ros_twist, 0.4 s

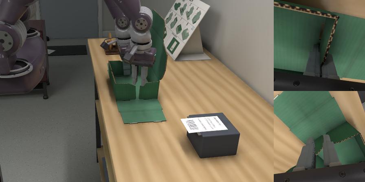R 470 -181 104, 3 15 -99, -90 43 4, 19. L 474 98 23, 7 0 -100, 0 100 0, 6. Base. Camera 245 -1215 571, 19 88 -43, 98 -19 3

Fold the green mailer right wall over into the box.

right_twist: {linear: {x: -0.004, y: -0.146, z: -0.031}, angular: {x: 0.57, y: 0.11, z: -1.34}}
right_gripper: {position: 0.010}
left_twist: {linear: {x: 0.000, y: 0.000, z: 0.000}, angular: {x: 0.00, y: 0.00, z: 0.00}}
left_gripper: {position: 0.000}
cmd_vel: {linear: {x: 0.000, y: 0.000}, angular: {z: 0.000}}
